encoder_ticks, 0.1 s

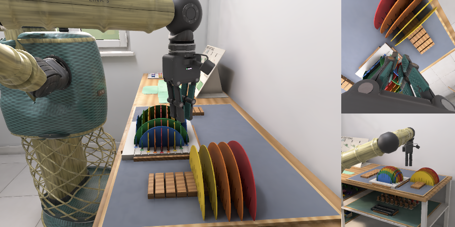R joints 140 58 48 104 -66 -87 78, 688 -394 165, 0 1 -100, -68 -74 0, 13. Torso joints 466. Camera 781 -880 364, -22 90 -38, 97 24 -1
3640,2710,2593,3232,1298,1058,2940,13,466

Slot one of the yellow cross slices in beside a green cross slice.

3634,2707,2568,3169,1288,1059,3052,13,466
